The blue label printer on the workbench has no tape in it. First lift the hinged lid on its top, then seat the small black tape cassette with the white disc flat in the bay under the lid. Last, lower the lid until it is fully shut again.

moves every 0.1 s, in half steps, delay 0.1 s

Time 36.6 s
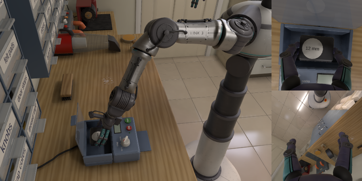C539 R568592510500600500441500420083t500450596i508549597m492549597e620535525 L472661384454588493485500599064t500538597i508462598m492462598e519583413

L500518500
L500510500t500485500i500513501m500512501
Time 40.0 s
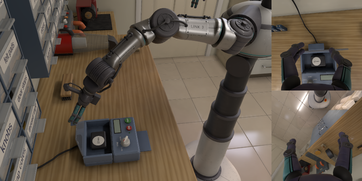C539 R568592510500600500441500420083t500450596i508549597m492549597e620535525 L455634381449586492499508600050t500531596i508470597m492470597e519579416

L492520499t500495500i500505500m500505500
L498510500
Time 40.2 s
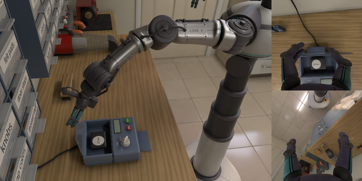C539 R568592510500600500441500420083t500450596i508549597m492549597e620535525 L454637381449586492499508600045t500529596i508472597m492472597e519582415

L500504500t500496500i500505500m500505500
Lt500495500i500505500m500505500
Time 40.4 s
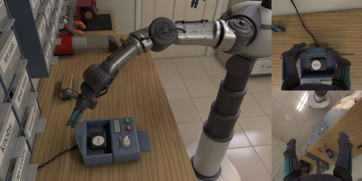C539 R568592510500600500441500420083t500450596i508549597m492549597e620535525 L454637381449586492499508600040t500526596i508475597m492474597e519582415

Lt500498500i500501500m500501500
Lt500494499i500504500m500505500
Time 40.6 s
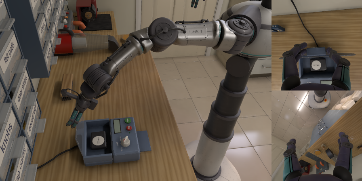C539 R568592510500600500441500420083t500450596i508549597m492549597e620535525 L454637381449586492499508600037t500524596i508476597m492475597e519582415

L506498501t500491498i500506499m500508499
L515496504t500490498i500508499m500509499
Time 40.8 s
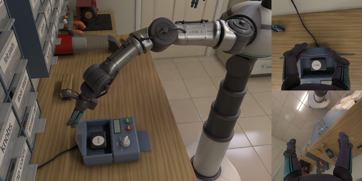C539 R568592510500600500441500420083t500450596i508549597m492549597e620535525 L454637381449586492499508600034t500523596i508478596m492475597e519582415

L525494505t500489497i500509498m500512498
L535496504t500490498m500513498
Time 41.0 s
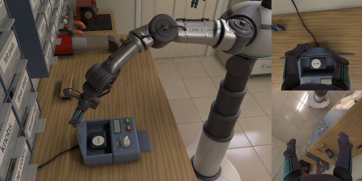C539 R568592510500600500441500420083t500450596i508549597m492549597e620535525 L457636382449586492499508600031t500521596i508483596m492475597e519578417

L541498505t500492499i500503500m500511499
L545504506t500495499i500498501m500509499
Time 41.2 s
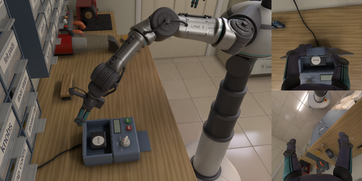C539 R568592510500600500441500420083t500450596i508549597m492549597e620535525 L462636383449585492499508600029t500522596i508486595m492475597e520573418

L545510506t500496499i500496501m500507499e509468505
L545514506t500497500i500496501
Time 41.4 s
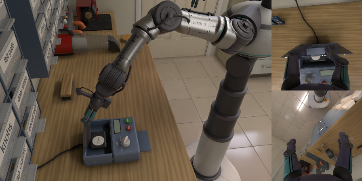C539 R568592510500600500441500420083t500450596i508549597m492549597e620535525 L467638383449585492499508600031t500522596i508484596m492475597e521569418

L541520507t500498500i500497501m500506499
L539526505t500498500i500497501
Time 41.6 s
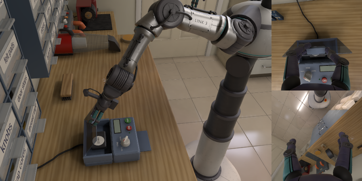C539 R568592510500600500441500420083t500450596i508549597m492549597e620535525 L472640384449585492499508600032t500522596i508482596m492475597e523567417

L535530506m500505499
L531532504t500499500
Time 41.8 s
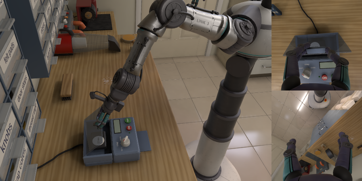C539 R568592510500600500441500420083t500450596i508549597m492549597e620535525 L475643384449585492499508600033t500523596i508481597m492475597e523566415

L527536505
L523540503
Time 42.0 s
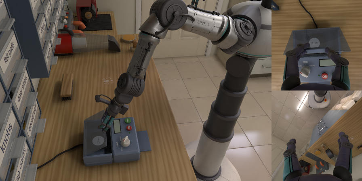C539 R568592510500600500441500420083t500450596i508549597m492549597e620535525 L478648385449586492498508600034t500523596i508481597m492475597e523567414

L516538502t500497499
L510532503t500496499i500501499m500506499
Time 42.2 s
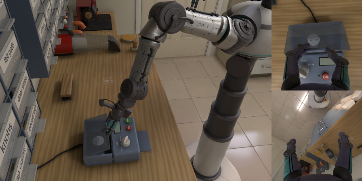C539 R568592510500600500441500420083t500450596i508549597m492549597e620535525 L480651385449586492499508600033t500523596i508481597m492475597e522570414

L506524501
L504516500t500497500i500501500m500505500
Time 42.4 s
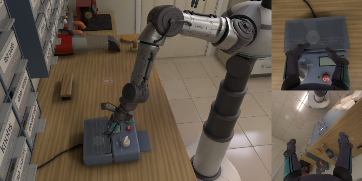C539 R568592510500600500441500420083t500450596i508549597m492549597e620535525 L480654385449586492499508600033t500522596i508481596m492475597e521572414

L502508500t500499500i500499500m500502500
Lt500501500i500499501m500499500
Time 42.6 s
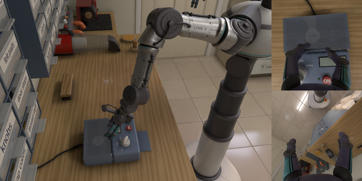C539 R568592510500600500441500420083t500450596i508549597m492549597e620535525 L480655385449586492499508600033t500523596i508481596m492475597e521573414

Li500498501
Lt500501500m500499500
Lt500502500i500498500m500499500
Lt500503500i500496500m500497500
Lt500504500i500495500m500496500
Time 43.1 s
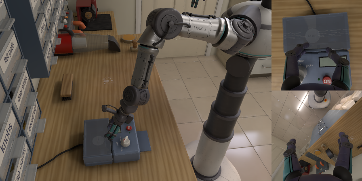C539 R568592510500600500441500420083t500450596i508549597m492549597e620535525 L481655385449586492499508600036t500525596i508479597m492473597e521573414

Li500494500m500498500
hold
